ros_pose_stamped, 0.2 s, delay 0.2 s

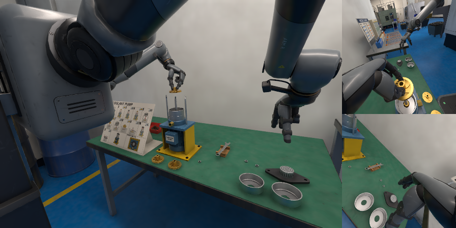R 481 -470 242, 0 1 -100, 96 29 0, 96, tips 17 -12 122, 29 104 124, 6 105 125, -13 40 66. L 576 8 363, -40 -10 -91, -23 97 -1, 5, tips 17 -31 123, 25 -61 125, 6 -45 63, -14 -43 56. Base. Camera -94 -499 456, 74 61 -27, 62 -78 -8
right_pose: {position: {x: 0.4806, y: -0.4701, z: 0.2425}, orientation: {x: -0.596, y: -0.803, z: -0.004, w: 0.004}}
right_gripper: {position: 0.0960}
right_thumb: {thumb_x: 0.0165, thumb_y: -0.0116, thumb_z: 0.1223}
right_index: {index_x: 0.0289, index_y: 0.1045, index_z: 0.1240}
right_middle: {middle_x: 0.0056, middle_y: 0.1050, middle_z: 0.1249}
right_ring: {ring_x: -0.0131, ring_y: 0.0403, ring_z: 0.0664}
left_pose: {position: {x: 0.5760, y: 0.0081, z: 0.3631}, orientation: {x: 0.112, y: -0.972, z: 0.027, w: 0.207}}
left_gripper: {position: 0.0055}
left_thumb: {thumb_x: 0.0166, thumb_y: -0.0309, thumb_z: 0.1229}
left_index: {index_x: 0.0247, index_y: -0.0605, index_z: 0.1247}
left_middle: {middle_x: 0.0056, middle_y: -0.0453, middle_z: 0.0633}
left_ring: {ring_x: -0.0136, ring_y: -0.0431, ring_z: 0.0563}
base: {forward: 0.0000, left: 0.0000, turn_left: 0.000}

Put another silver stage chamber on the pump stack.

right_pose: {position: {x: 0.4730, y: -0.5083, z: 0.1530}, orientation: {x: -0.577, y: -0.817, z: -0.001, w: 0.003}}
right_thumb: {thumb_x: 0.0164, thumb_y: -0.0114, thumb_z: 0.1226}
right_index: {index_x: 0.0286, index_y: 0.1047, index_z: 0.1240}
right_middle: {middle_x: 0.0056, middle_y: 0.1052, middle_z: 0.1248}
right_ring: {ring_x: -0.0133, ring_y: 0.0404, ring_z: 0.0658}
left_pose: {position: {x: 0.5793, y: 0.0118, z: 0.3590}, orientation: {x: 0.103, y: -0.973, z: 0.021, w: 0.205}}
left_gripper: {position: 0.0000}
left_thumb: {thumb_x: 0.0201, thumb_y: -0.0427, thumb_z: 0.1201}
left_index: {index_x: 0.0237, index_y: -0.0478, index_z: 0.1197}
left_middle: {middle_x: 0.0056, middle_y: -0.0453, middle_z: 0.0632}
left_ring: {ring_x: -0.0134, ring_y: -0.0426, ring_z: 0.0567}
base: {forward: 0.0001, left: 0.0000, turn_left: 0.000}
